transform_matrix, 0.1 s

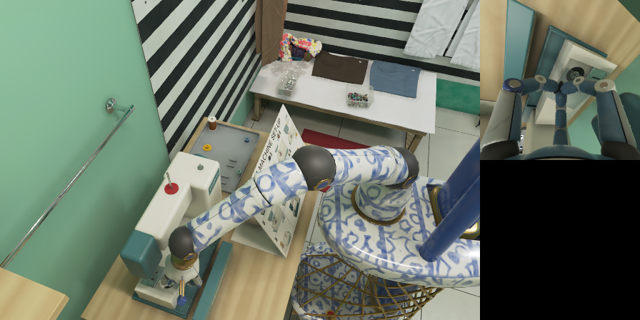R 612 288 116, 18 -4 -98, 93 -30 19, 5, tips 0 -12 133, 8 6 131, -7 6 131. Base. Camera 391 650 1102, 9 -63 -77, -99 -13 -1
matrix: 0.304 0.935 0.184 0.612 0.953 -0.302 -0.038 0.288 0.020 0.186 -0.982 0.116; gripper: 0.005; thumb: 0.000 -0.012 0.133; index: 0.008 0.006 0.131; middle: -0.007 0.006 0.131
base: 0.000 0.000 0.000

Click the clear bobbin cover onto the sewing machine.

matrix: 0.217 0.965 0.150 0.631 0.975 -0.206 -0.082 0.289 -0.048 0.164 -0.985 0.094; gripper: 0.000; thumb: 0.000 -0.006 0.129; index: 0.004 0.003 0.128; middle: -0.003 0.002 0.127
